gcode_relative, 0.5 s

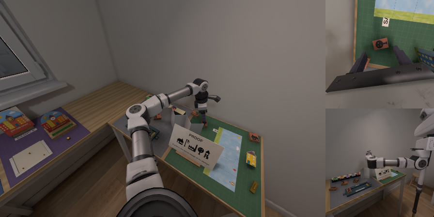R 734 -335 91, -7 -30 -95, -94 33 -3, 76. Base. Camera 254 -10 589, 75 -9 -65, -11 -99 0

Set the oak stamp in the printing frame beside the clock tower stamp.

G91 G1 X-0.6 Y-3.9 Z-27.0 A-1.0 B1.5 C0.1 S75.9
